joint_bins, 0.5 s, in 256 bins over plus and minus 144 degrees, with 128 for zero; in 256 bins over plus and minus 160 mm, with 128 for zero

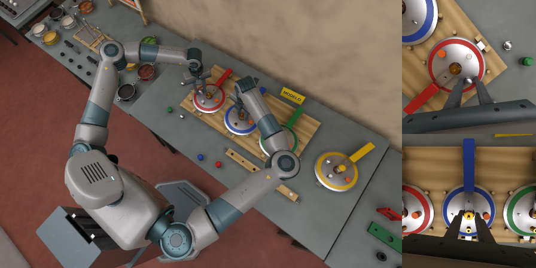R joints 88 22 -84 85 -93 95 -109, 671 -89 911, 0 0 -100, -15 -99 0, 36. L joints 104 30 -112 88 -76 76 110, 669 182 902, -1 0 -100, -83 55 1, 34. Torso joints 642. Base. Camera 216 -345 1961, 22 32 -92, 61 -78 -12

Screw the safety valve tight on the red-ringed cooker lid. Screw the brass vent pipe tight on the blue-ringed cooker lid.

128 128 128 128 128 128 143 0 127 128 129 128 127 129 114 0 128 128 128 128
